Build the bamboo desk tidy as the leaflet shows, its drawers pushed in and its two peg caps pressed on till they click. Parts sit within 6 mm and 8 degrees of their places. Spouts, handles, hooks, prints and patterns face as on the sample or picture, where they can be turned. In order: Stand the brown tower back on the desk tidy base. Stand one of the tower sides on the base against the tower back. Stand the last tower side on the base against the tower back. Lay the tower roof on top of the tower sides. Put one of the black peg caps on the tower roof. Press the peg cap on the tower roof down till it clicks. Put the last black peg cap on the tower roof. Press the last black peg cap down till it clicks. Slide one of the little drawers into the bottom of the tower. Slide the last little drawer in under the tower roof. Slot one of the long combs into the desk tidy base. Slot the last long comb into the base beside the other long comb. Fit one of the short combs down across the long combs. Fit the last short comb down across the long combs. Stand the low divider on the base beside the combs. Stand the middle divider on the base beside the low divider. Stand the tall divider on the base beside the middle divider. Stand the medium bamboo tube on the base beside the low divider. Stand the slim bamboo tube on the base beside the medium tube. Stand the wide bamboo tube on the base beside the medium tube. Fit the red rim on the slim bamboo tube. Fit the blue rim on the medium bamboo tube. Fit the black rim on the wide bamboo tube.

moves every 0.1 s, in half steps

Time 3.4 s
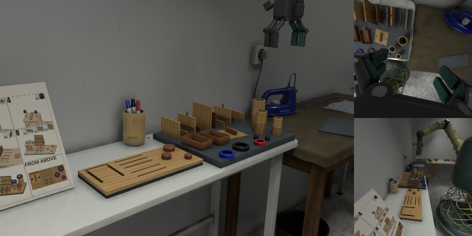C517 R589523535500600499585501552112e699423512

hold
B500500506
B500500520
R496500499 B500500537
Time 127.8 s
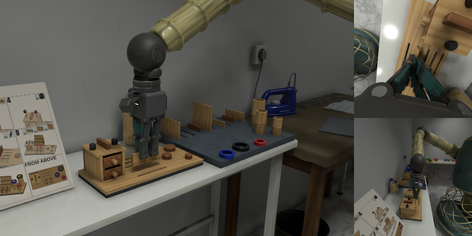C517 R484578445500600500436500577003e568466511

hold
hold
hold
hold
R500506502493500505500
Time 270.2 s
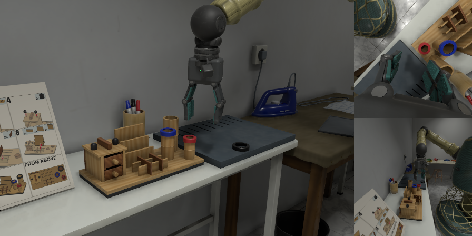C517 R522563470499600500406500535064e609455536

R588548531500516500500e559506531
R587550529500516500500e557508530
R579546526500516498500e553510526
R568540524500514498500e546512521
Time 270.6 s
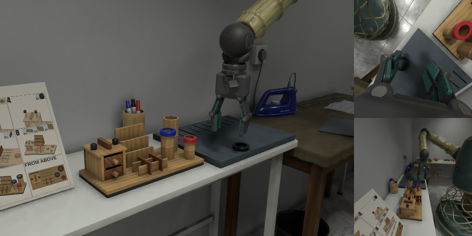C517 R540574477499600500411499546064e621456543

R549528517500510498500e533508515
R530516510e520506509
R512508502502502500500e507502503
hold
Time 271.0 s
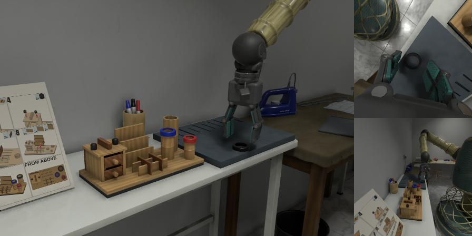C517 R548578479500600499414500550064e627458545

hold
hold
hold
R500508500
R500516500
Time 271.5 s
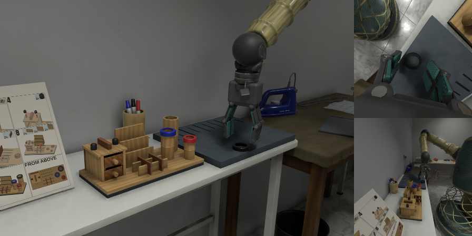C517 R548579479500600500414500551064e626458545

R498524500
R498528500
R500524500
R502516500
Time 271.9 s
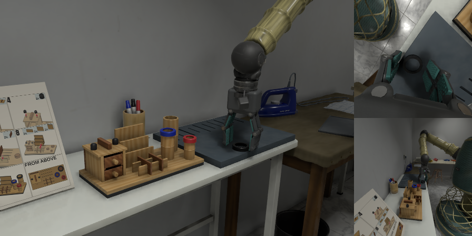C517 R548584479500600500414500551064e623460545

R500506498
hold
hold
R500500500
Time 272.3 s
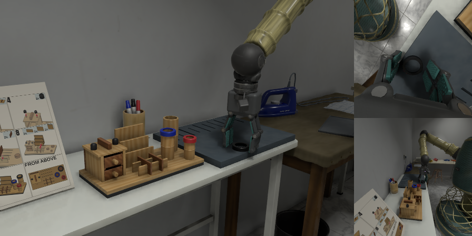C517 R548585479500600500414500551064e623460545

R500500500500500500460
R500500500500500500460
R500500500500500500460
R500500500500500500460
